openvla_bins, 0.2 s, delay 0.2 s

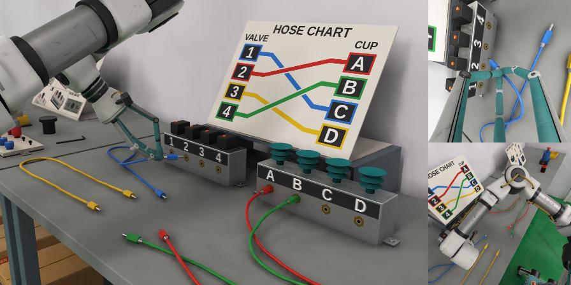R -134 29 1105, 62 67 40, -73 68 -3, 0, tips 0 1 197, 6 4 200, -6 3 200. Base. Camera 1230, 1 -96 -29

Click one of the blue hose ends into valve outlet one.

121 130 138 128 93 118 119 128 128 128 128 128 128 128 128 128 128 128 128
